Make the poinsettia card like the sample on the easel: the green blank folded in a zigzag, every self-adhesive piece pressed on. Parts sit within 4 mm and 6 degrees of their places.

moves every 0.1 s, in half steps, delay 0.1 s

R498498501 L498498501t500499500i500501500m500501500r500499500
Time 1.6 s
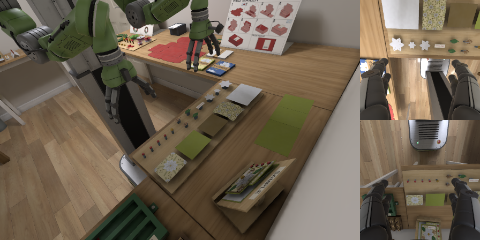C542 R445580362500600500570500572126t518426647i518574647m482574647r482426647e378532397 L509580422500600500430500428126t518574647i518426647m482426647r482574647e449536466

R509498509500492500500t500506500i500494500m500494500r500506500 L503498501500514500500t500494500i500506500m500506500r500494500
R525494519500478500500t500511500i500489500m500489500r500511500 L512494501500534500500t500488500i500512500m500512500r500488500
R548490535500460500500t500510503i500485504m500485504r500515504 L523492498500556500500t500488500i500512500m500512500r500488500
R569486551500444500500t500499499i500500499m500500499r500500499 L531490496500574500500t500491500i500511500m500511500r500489500
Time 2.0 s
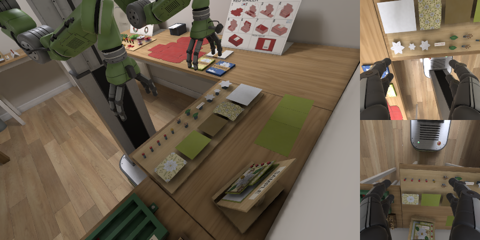C542 R449579365500600500561500579116t518434647i518566647m482566647r482434647e380531396 L511579422500600500419500441115t518565647i518435647m482435647r482565647e450536465

R583484562500434500500t500500499i500499499m500499499r500501499 L536488496500584500500t500494500i500504500m500504500r500496500e528492484
R589482564502430499500t500499498m500502498 L537486498500586500500t500499500i500501500m500501500r500499500e528488484
R589482564501428497500t500503500m500499499 L535486499500586500500t500495501i500516501m500516501r500484501e528490484
R587482565501428497500t500513502i500482502m500481502r500518502 L532486498500588500500t500503500i500502500m500502500r500498500e529490486
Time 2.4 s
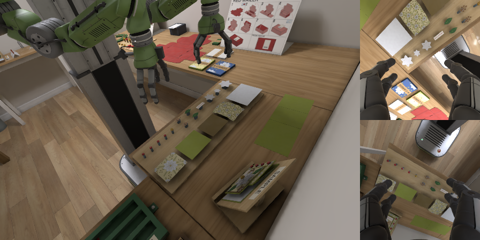C542 R467576378499600500516500599112t518435647i518563647m482563647r482437647e392528394 L519577421500600500400500500101t518559647i518441647m482441647r482559647e456535462

R585480565501428497500t500527501i500463500m500462500r500537500 L534486497499588498500t500499500e529488486
R587480565501428497500t500499499i500503499m500502499r500497499 L534486497499588498500t500500499e529488486
R587482565501428497500i500514498r500486498 L534486497500588500500e531488485
R587482560501430497500 L534486497500588500500e532490484
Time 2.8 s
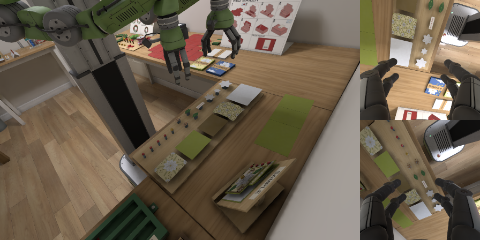C542 R486572391499600499463500593082t518448648i518546649m482545649r482454649e408522395 L527574420500600500421500561097t518557647i518444647m482444647r482556647e462533458

R575484553501440497500t500494499 L534486497500588500500e533492486
R552488539501456497500 L533486495499586498500e531490487
R528492522501474497500 L533486495499586498500e531488487
R508496507m500501500 L531486496500588500500e533488486
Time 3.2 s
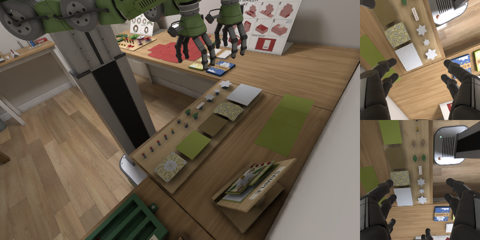C542 R501570402499600500430500572109t518437646i518562647m482562646r482438647e423516399 L535572420500600500474500597097t518557647i518443647m482443647r482557647e469530455

R498498501501498497500 L530484497500588500500e533488486
L530484494499588498500e531488487
R497498499500500500500 L533486495499588498500e533488486
L534486497499586498500e534488488
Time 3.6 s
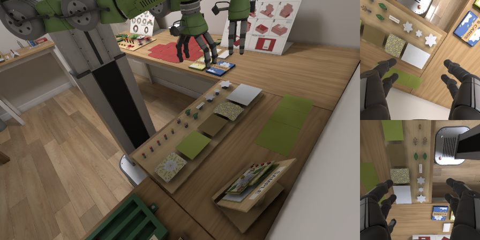C542 R501569402500600500429500570110t518437646i518562647m482563646r482438647e424515399 L543569418500600500539500592097t518557647i518443647m482443647r482557647e476528453

L534486497499588498500e532488489
L534486497501588497500e532488489
L531486496502588499500
L531484496500586500500
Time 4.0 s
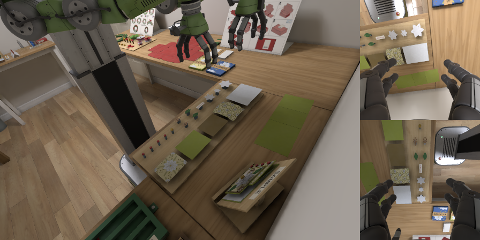C542 R502569402500600500429500570110t518437646i518562647m482563646r482438647e425515399 L551566418500600500587500550097t518557647i518443647m482443647r482557647e483525450

L533486495499586498500
L533486495499588498500e532490489
L532486498499588498500e531482490
L532484498499586498500
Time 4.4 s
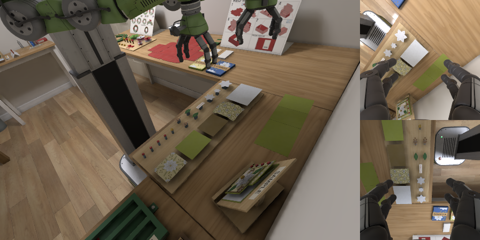C542 R502569402500600500429500570110t518437646i518562647m482563646r482438647e425515399 L559564417499600500599501486097t518557647i518443647m482443647r482557647e490523448

L527488496499578498500
R496498500 L522488496499564498500
L513492498502540499500
L502494499502516499500
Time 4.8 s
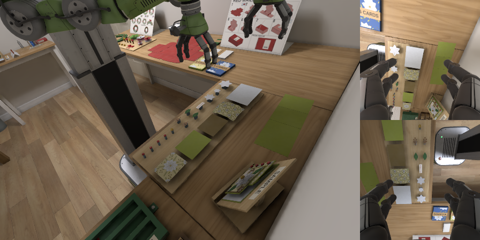C542 R502569402500600500429500570110t518437646i518562647m482563646r482438647e424515399 L565562416500600500579500438097t518557647i518443647m482443647r482557647e496521446

L496496500499504498500
hold
hold
hold
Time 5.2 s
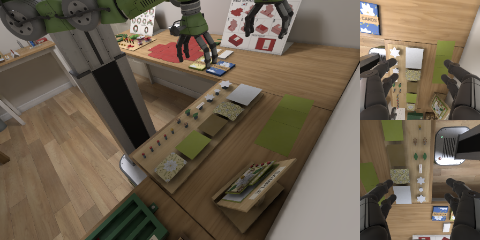C542 R501569402500600500429500570110t518437646i518562647m482563646r482438647e424515399 L565561416500600500576500435097t518557647i518443647m482443647r482557647e497521446

hold
R496498500 L496496500
hold
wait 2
B502503500
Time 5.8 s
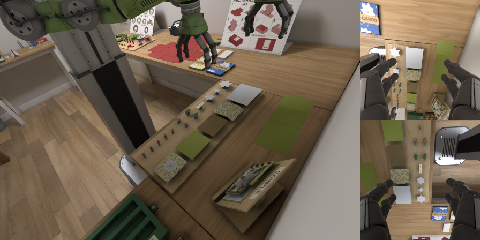C542 R501569402500600500429500570110t518437646i518562647m482563646r482438647e424515399 L565561416500600500576500435097t518557647i518443647m482443647r482557647e497521446

B509512499
B517524498
B525536498
B530544498
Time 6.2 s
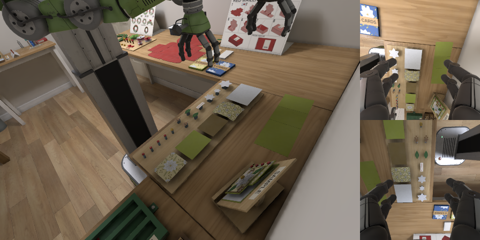C542 R505568402501600500429501570110t518437646i518562647m482563646r482438647e430515400 L569560416501600500576499435097t518557647i518443647m482443647r482557647e503521446

B534548497
B534549497
B532546497
B528540497
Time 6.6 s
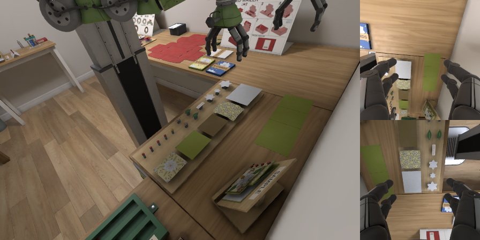C542 R532570407500600500429500571110t518437646i518562647m482563646r482438647e454515405 L596562420500600500576500435097t518557647i518443647m482443647r482557647e527521450

B522531498
B515521499
B507509500
hold
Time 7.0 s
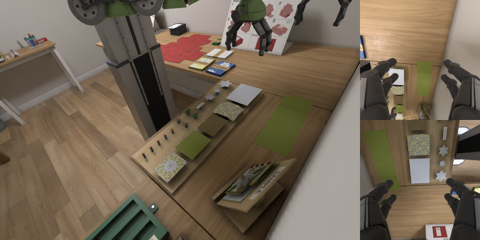C542 R548569409500600500430500571110t518437646i518562647m482563646r482438647e470516407 L612562422500600500575500434097t518557647i518443647m482443647r482557647e543521453

hold
R493498499
hold
hold
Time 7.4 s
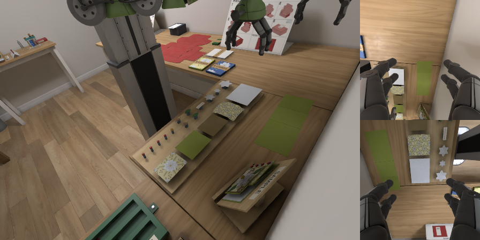C542 R547569409500600500430500571110t518437646i518562647m482563646r482438647e470516407 L611561422500600500575500434097t518557647i518443647m482443647r482557647e544521453

hold
hold
hold
hold
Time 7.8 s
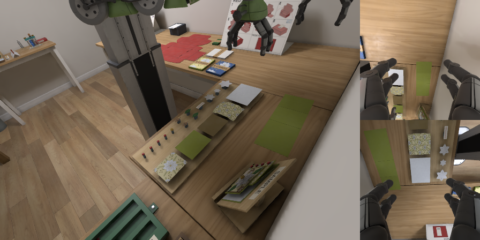C542 R549570409500600500430500571110t518437646i518562647m482563646r482438647e471515407 L613562422500600500575500434097t518557647i518443647m482443647r482557647e545521453

L493496499
R496504500e504504500 L496504500e504506498
R500518500e504516500 L498516501e504516498
R500530500e504530500 L501530502e504530498
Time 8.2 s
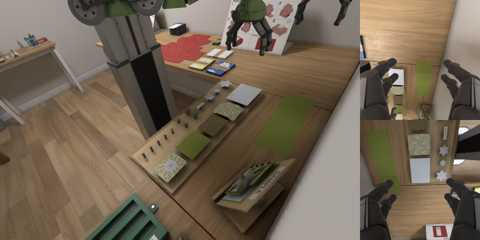C542 R548570409500600500430500571110t518437646i518562647m482563646r482438647e471516407 L612562422500600500575500434097t518557647i518443647m482443647r482557647e544521453

R498540501e502540499 L500540500e504540498
R496550500e502548499 L497548499e502548499
R496552500e502550499 L496550500e500548500
R496548500e504548498 L494548501e500548500
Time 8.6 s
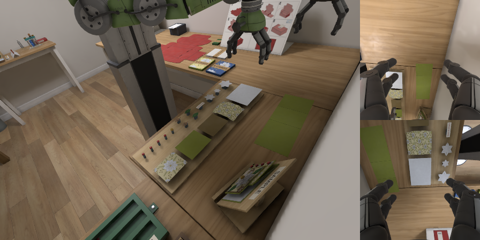C542 R548579409500600500430500571110t518437646i518562647m482563646r482438647e471524407 L612571422500600500575500434097t518557647i518443647m482443647r482557647e544530453

R496544502e504544500 L496544500e502546499
R498542501e504544500 L496542500e504544498
R497540499e504544498 L498540501e504542498
R497542499e502544499 L498542501e504544498
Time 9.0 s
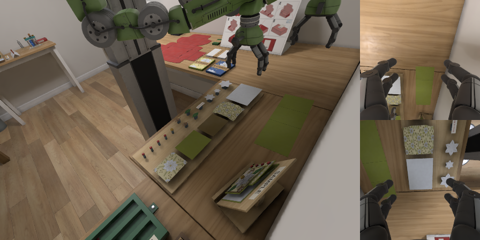C542 R548589409500600500430500571110t518437646i518562647m482563646r482438647e471534408 L612581422500600500575500434097t518557647i518443647m482443647r482557647e544540453

R497542499e502544499 L497542499e502544499
R496544500e502544499 L496542500e502544499
R496542500e502542499 L496540500e502542499
R496540502e504540500 L496538500e502540499
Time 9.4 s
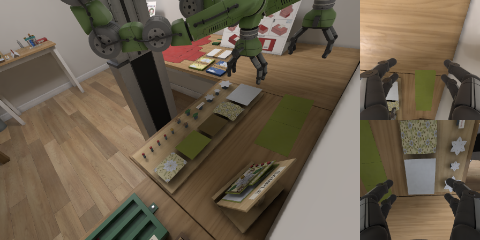C542 R548599409500600500430500571110t518437646i518562647m482563646r482438647e471544407 L612591422500600500575500434097t518557647i518443647m482443647r482557647e544549453

R498534501e504536500 L496532500e504536498
R497524499e504532500 L498524501e504532498
R497510499e504518498 L498510501e504518498
hold
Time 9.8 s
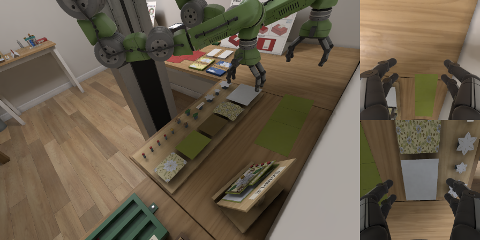C542 R548606409500600500430500571110t518437646i518562647m482563646r482438647e471552407 L612598422500600500575500434097t518557647i518443647m482443647r482557647e544558453

L496498500
hold
hold
R490500485496500497500t500502500i500499500m500498500r500501500 L480502497
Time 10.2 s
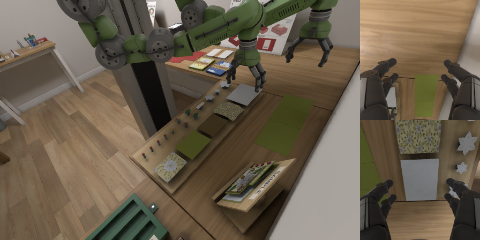C542 R548607409500600500430500571110t518437646i518562647m482563646r482438647e471553407 L612599422500600500575500434097t518557647i518443647m482443647r482557647e544558453

R481498467494498496500t500508500i500493500m500493500r500507500 L458506492t500505500i500494500m500494500r500506500
R468494445492496493500t500513500i500488500m500487500r500512500 L428510487500502500500t500506500
R460490426487496488500i500488500m500487500r500512500 L409512483500504500500
R456492417485496488500t500507500i500488500m500487500r500512500 L399514482
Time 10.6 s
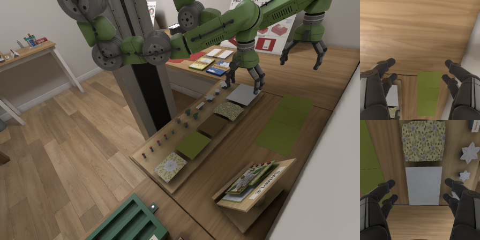C542 R545606402503600496429505570097t518444646i518557647m482557646r482443647e466555406 L604600420500600500575500434105t518561647i518439647m482439647r482561647e538561454

R455492415483496488500t500504500i500488500m500487500r500512500 L396514481501502502500
R456492413483496488500t500504500i500488500m500487500r500512500 L396518481501504502500
R458492412483496488500t500506500i500488500m500488500r500512500 L399518482
R456492413483496488500t500508500i500488500m500489500r500512500 L398518480499502503500
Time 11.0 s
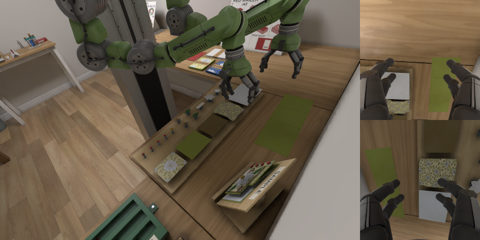C542 R536604383513598485428520566075t518452646i518543647m482541646r482457647e453559403 L582604416501600500573499432109t518563647i518438647m482438647r482562647e521566457

R456492413483496488500t500509500i500495500m500495500r500505500 L396518481499504503500
R458492416484496490500t500510500i500495500m500496500r500505500e455524496 L396518481
R460492421484496490500i500499500m500499500r500501500 L403516482501502502500
R467494438487498493500t500508499i500485497m500486497r500515497 L425512484501502502500
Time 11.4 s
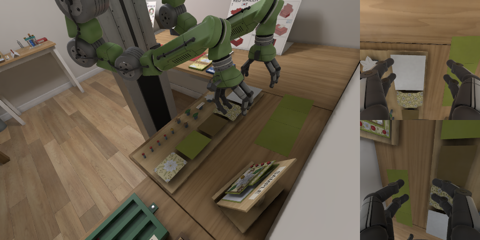C542 R527602364522594475428533561056t518462646i518533647m482533646r482467647e442563401 L561607412501600500572499430109t518563647i518438647m482438647r482562647e507569463

R477496460493500495500t500501500i500498500m500498500r500502500 L448508490
R490500480496500497500t500503500i500497500m500497500r500503500 L473506496
R497500495497500499500i500505501m500505501r500495501
hold
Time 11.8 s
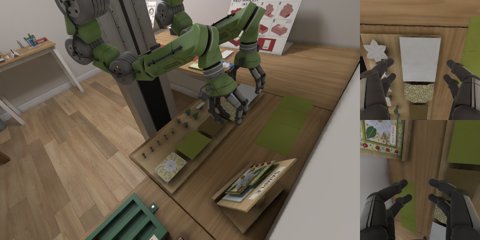C542 R522602354527591469429540558044t518467646i518527646m482527646r482473646e437565401 L549609410500600500571500430109t518563647i518438647m482438647r482562647e502570466

Le493470508
Rt500501500
hold
hold
R499500503
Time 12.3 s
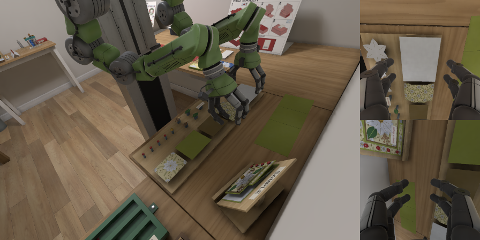C542 R522602354526591469429540558045t518469646i518530646m482530646r482470646e437565401 L549609410500600500571500430109t518563647i518438647m482438647r482562647e502570466

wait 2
L498500501
R498498501
L498506501
L499520503e496506504
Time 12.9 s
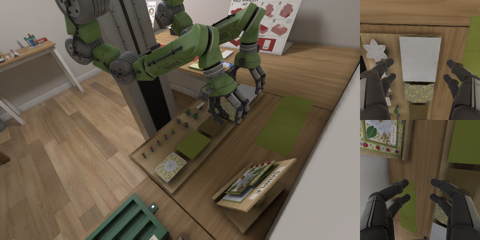C542 R523602354526591469429540558045t518470646i518530646m482530646r482470646e437565401 L549610410500600500571500430109t518563647i518438647m482438647r482562647e502570466

L499532503e493508508
Re500498500 L498536501e495516507
L498534501
L498528501
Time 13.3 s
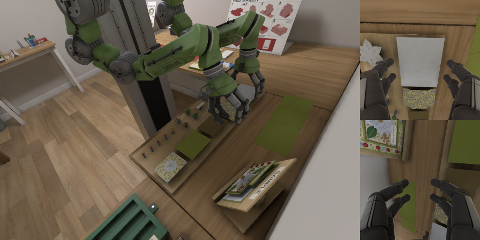C542 R523602354526591469429540558045t518470646i518530646m482530646r482470646e437565401 L549616410500600500571501430109t518563647i518438647m482438647r482562647e501572467

L498520501
hold
L498502501
hold
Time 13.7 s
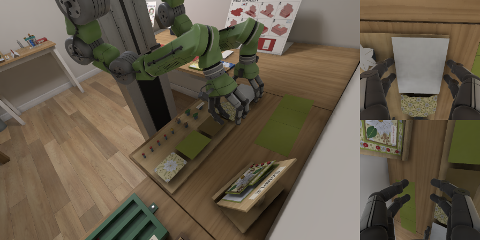C542 R523602354526591469429540558045t518470646i518530646m482530646r482470646e437565401 L549620410500600500571500430109t518563647i518438647m482438647r482562647e501575468

Lt500494500i500504500m500504500r500496500
hold
hold
Lt500501500i500501500m500501500r500499500
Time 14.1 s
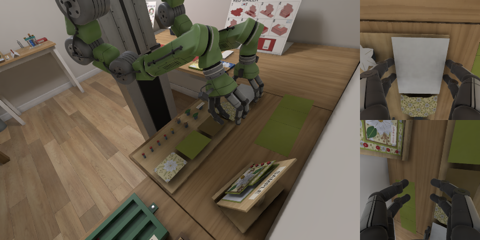C542 R523602354526591469429540558045t518470646i518530646m482530646r482470646e437565401 L549621410500600500571500430102t518559647i518440647m482440647r482560647e501575468

Lt500501500i500501500m500501500r500499500
Li500502500
Lt500499500m500502500r500498500
Lt500498500i500502500m500502500r500498500
Li500502500m500502500
L498498501
Lm500502500
hold
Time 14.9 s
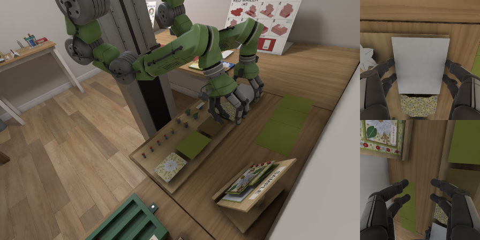C542 R523602354526591469429540558045t518470646i518530646m482530646r482470646e437565401 L549620410500600500571500430099t518558646i518442647m482442647r482558647e501575468

hold
Lr500498500
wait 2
Li500501500m500501500r500499500
Lt500499500m500501500r500500501
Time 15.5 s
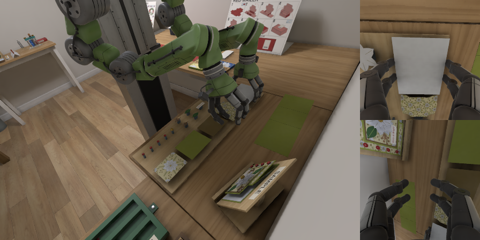C542 R523602354526591469429540558045t518470646i518530646m482530646r482470646e437565401 L549620410500600500571500430099t518558646i518442647m482442647r482557647e501575468

Lt500501500i500499500m500499500r500501500
Lt500502500i500498500m500498500r500502500
Lt500503500i500497500m500497500r500502500
Lt500503500i500497500m500497500r500503500
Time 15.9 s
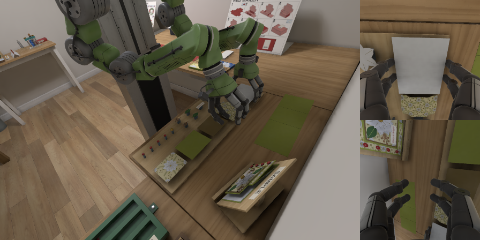C542 R523602354526591469429540558045t518470646i518530646m482530646r482470646e437565401 L549620410500600500571500430102t518559646i518441647m482441647r482559647e501575468

Li500498500
hold
L498498501
L498496501
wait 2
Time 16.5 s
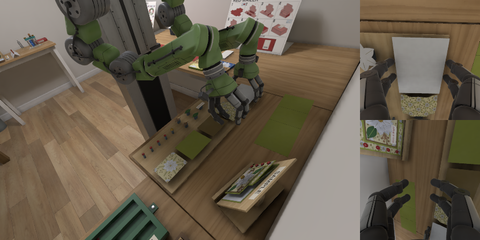C542 R523602354526591469429540558045t518470646i518530646m482530646r482470646e437565401 L549620410500600500571500430106t518561646i518439647m482439647r482561647e501575468

L498498501t500497500i500501500m500501500
hold
Lt500496500i500503500m500503500r500498500
Lm500503500
Lt500499500
Li500502500m500502500r500498500
hold
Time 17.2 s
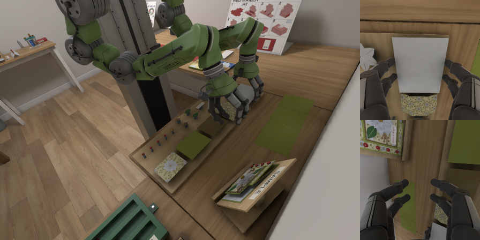C542 R523602354526591469429540558045t518470646i518530646m482530646r482470646e437565401 L549620410500600500571500430101t518558646i518441647m482442647r482559647e501575468

Lt500498500i500503500m500502500
Lr500498500
hold
Lm500502501
Lt500498501m500503501
Lt500497501i500504501m500504501r500497501
L500498500
L502500499
L502500499
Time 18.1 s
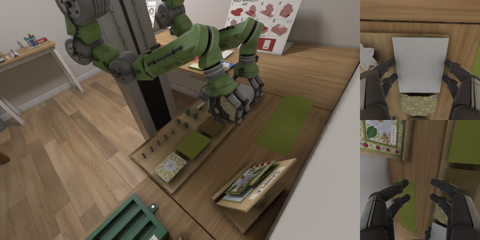C542 R523602354526591469429540558045t518470646i518530646m482530646r482470646e437565401 L549620410500600500571500430099t518557647i518442647m482443647r482558647e501575467

hold
L501498497
hold
L502500499
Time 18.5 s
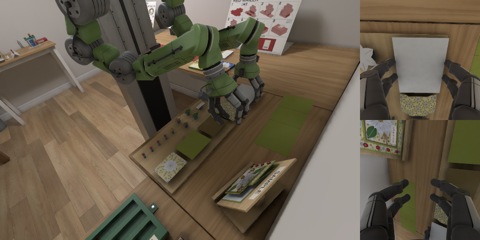C542 R523602354526591469429540558045t518470646i518530646m482530646r482470646e437565401 L549620409500600500571500430099t518557647i518442647m482443647r482558647e501575467

hold
L500498500
hold
hold
L498496501
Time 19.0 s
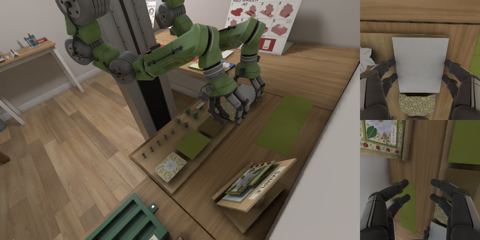C542 R523602354526591469429540558045t518470646i518530646m482530646r482470646e437565401 L550620409500600500571500430099t518557647i518442647m482443647r482558647e502574467

L498490501t500498500i500503500m500503500r500498500
L497478499m500502500
L500466491t500499500i500502500r500499500
L506468459
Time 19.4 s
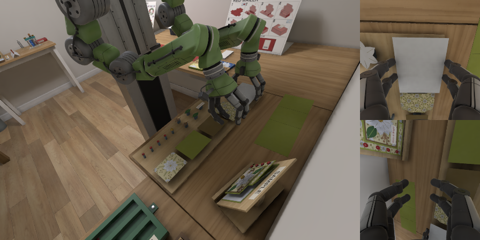C542 R523602354526591469429540558045t518470646i518530646m482530646r482470646e437565401 L550617409500600500571500430099t518558647i518442647m482443647r482558647e502573466

L510480423500498500500
L514490403m500501500
L513498397499498498500
L513500397497496499500
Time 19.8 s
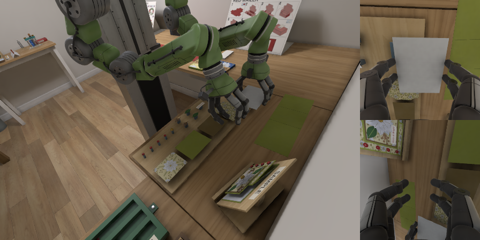C542 R523602354526591469429540558045t518470646i518530646m482530646r482470646e437565401 L552613392500600501572501430099t518558647i518442647m482442647r482558647e509569455

L513498397497496499500
L514498399
L515500396497498499500r500499500
L514500399497496499500
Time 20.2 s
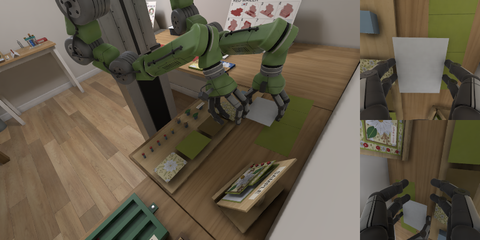C542 R523602354526591469429540558045t518470646i518530646m482530646r482470646e437565401 L555614370500600501573501432099t518558647i518442647m482442647r482558647e517564437

L515500405
L511500425496498497500
L508498449
L502498477
